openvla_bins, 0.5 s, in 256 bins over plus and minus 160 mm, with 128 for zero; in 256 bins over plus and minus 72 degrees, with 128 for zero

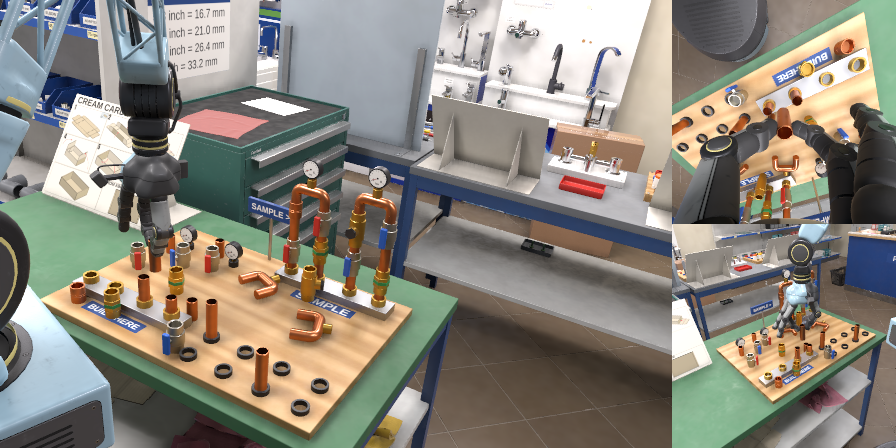R -339 31 1101, -9 90 42, -54 -40 74, 14, tips 0 -19 175, 30 95 176, 0 18 178, -30 102 174. Base. Camera 718, 9 -90 -42

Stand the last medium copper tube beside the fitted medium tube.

57 137 172 129 122 124 0 128 128 128 128 128 128 128 128 128 128 128 128 128 128 128
